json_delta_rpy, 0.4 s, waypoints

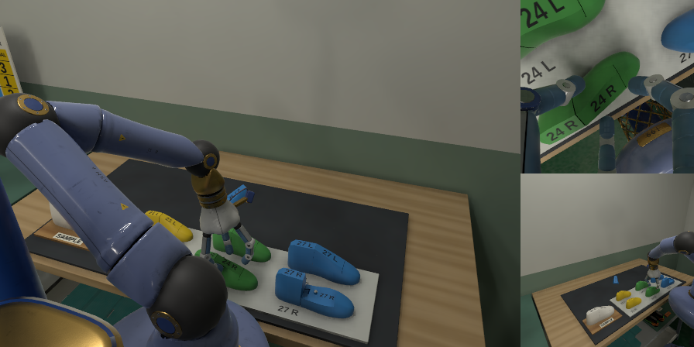R 350 68 82, -2 -23 -97, -85 -51 14, 52, tips 0 -34 147, 28 16 146, -30 17 147. Base. Camera -283 -235 731, 80 29 -52, 34 -94 0

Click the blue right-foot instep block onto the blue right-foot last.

{"arm": {"position": {"x": 66.5, "y": 28.7, "z": 31.3}, "rotation": {"roll": 3.8, "pitch": -1.4, "yaw": 24.1}, "grip": 0.41, "thumb": {"thumb_x": 0.0, "thumb_y": -2.5, "thumb_z": 0.0}, "index": {"index_x": 4.5, "index_y": 2.3, "index_z": 0.2}, "middle": {"middle_x": -2.5, "middle_y": 1.5, "middle_z": 0.0}}, "base": {"forward": 0.0, "left": -0.1, "turn_left": 0.0}}
